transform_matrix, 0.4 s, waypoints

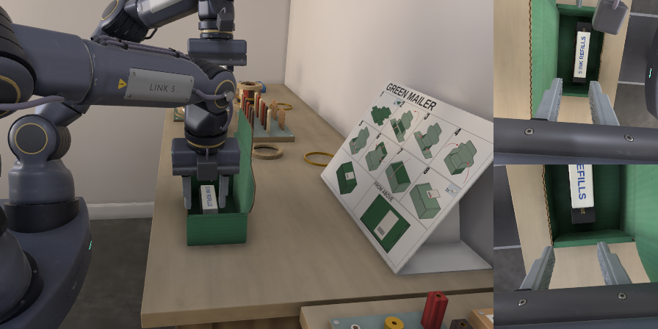R 429 -100 100, 0 21 -98, 100 0 0, 50. L 459 31 246, 0 -17 -98, -100 0 0, 31. Base. Camera 395 -753 445, 15 91 -39, 99 -15 4
right matrix: -0.004 1.000 -0.001 0.429 0.978 0.004 0.207 -0.100 0.207 0.000 -0.978 0.100; gripper: 0.050
left matrix: -0.002 -1.000 -0.004 0.459 -0.985 0.002 -0.174 0.031 0.174 0.004 -0.985 0.246; gripper: 0.031
base: 0.000 0.000 0.000

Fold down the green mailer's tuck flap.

right matrix: -0.004 1.000 -0.002 0.430 0.978 0.004 0.207 -0.101 0.207 -0.001 -0.978 0.099
left matrix: 0.007 -1.000 -0.004 0.513 -0.985 -0.007 -0.174 0.027 0.174 0.005 -0.985 0.249
